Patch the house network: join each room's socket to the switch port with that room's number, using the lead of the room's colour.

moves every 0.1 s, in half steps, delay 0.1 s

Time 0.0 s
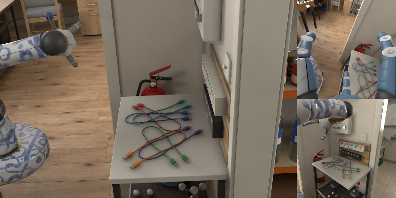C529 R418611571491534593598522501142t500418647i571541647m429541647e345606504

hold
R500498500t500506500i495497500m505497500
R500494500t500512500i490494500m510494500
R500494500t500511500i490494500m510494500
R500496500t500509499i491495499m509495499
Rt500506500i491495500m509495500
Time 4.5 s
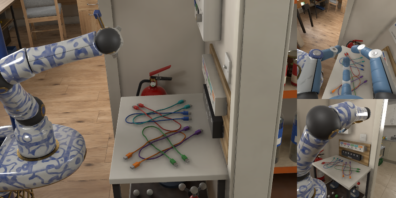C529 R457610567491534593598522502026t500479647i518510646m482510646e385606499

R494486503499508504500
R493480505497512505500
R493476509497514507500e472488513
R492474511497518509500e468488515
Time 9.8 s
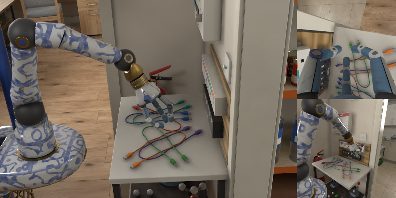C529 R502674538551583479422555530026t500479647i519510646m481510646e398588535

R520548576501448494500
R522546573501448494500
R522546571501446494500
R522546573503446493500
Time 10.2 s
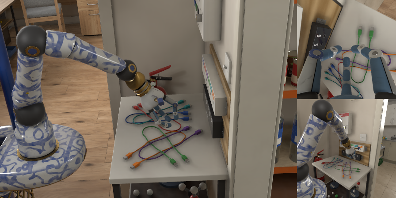C529 R507685555558581501419558498026t500479647i519510646m481510646e406593528

R523548577503448495500
R525552581503450495500
R525554579503454495500
R523552569503464495500
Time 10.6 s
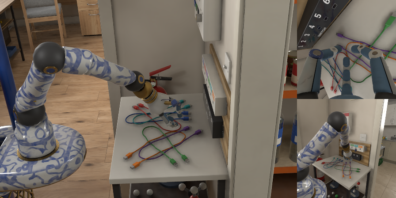C529 R512695573556579525428561468026t500479647i519510646m481510646e419604519

R519548556502476498500
R514540538502488498500e542532509
R511532520
R505516507
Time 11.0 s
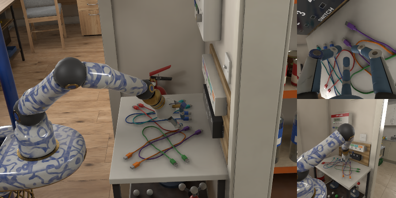C529 R516706587551578537436563455026t500479647i519510646m481510646e432615518

hold
R500500500
hold
R502502500
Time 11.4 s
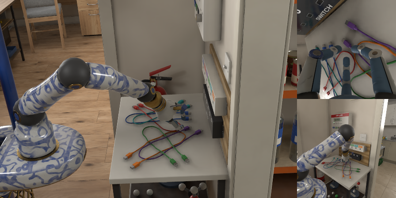C529 R517708588552577537437563456026t500479647i519510646m481510646e434616519

R507510503500498500500
R513518508500496500500
R518524509500496498500
R518524511500496498500
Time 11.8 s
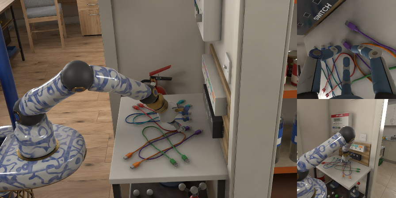C529 R519711589551577538438563455026t500479647i519510646m481510646e436618519

R516522512
R513518508500498498500
R509514509
R507510505500500500500
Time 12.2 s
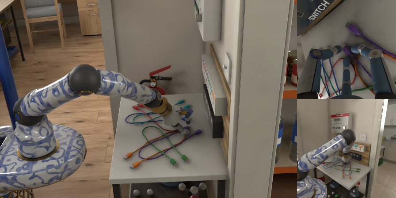C529 R523716591551577539439564453026t500479647i519510646m482510646e441623522

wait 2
Rm500502501
hold
Ri501502501
R504502501m499503501
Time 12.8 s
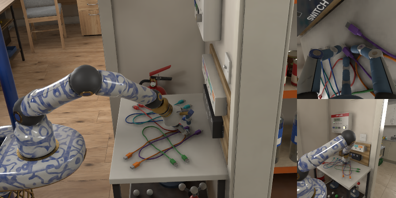C529 R523716592551577539439564453025t500479647i518510646m482509646e441623522

R504502501500502500500t500503500i499501501m501501501
R502502500t500505500i497499501m504499501
Rt500505500i496498500
Rt500505500i496498500m505498500
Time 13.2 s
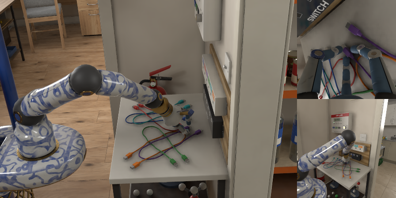C529 R523716592551577539439564454019t500483647i516509647m484508647e441623522

Rt500505500i495498500m506498500
Rt500505500i496498500m506498500
Rt500505500i500501500m501501500
Rt500505500i500501500m501501499
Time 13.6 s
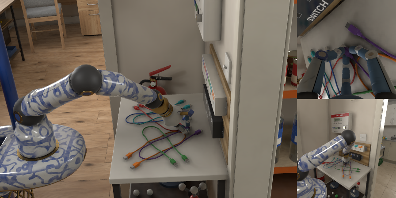C529 R523717592551577539439564454012t500488647i514507647m486506648e442623522

Rt500505500
Rt500502499i496498498m506498498
Rt500505497i491495496m511496496
Ri490495496m511495496
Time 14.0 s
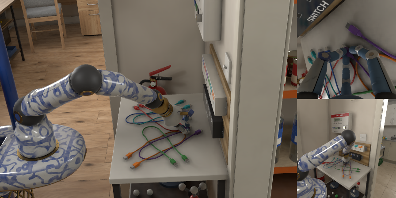C529 R523716592551577539439564454010t500492647i514507647m487506647e442623522

Rt500506497i490495495m511495495
Rt500506497i489495495m512495494
Ri488495494m513495494
R500492500t500507496i487494493m514494493
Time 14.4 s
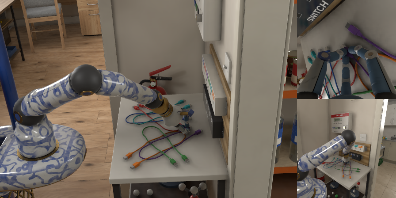C529 R523716592551577539439564454007t500493646i513506647m488505647e441623522

R500480500
R500466502
R500462500t500504498i486495493
R500474500
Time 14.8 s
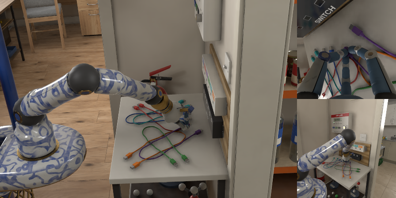C529 R523711592551577538439564454005t500495644i513506647m488504647e440622521

R500490500
hold
hold
R480494501500498500500
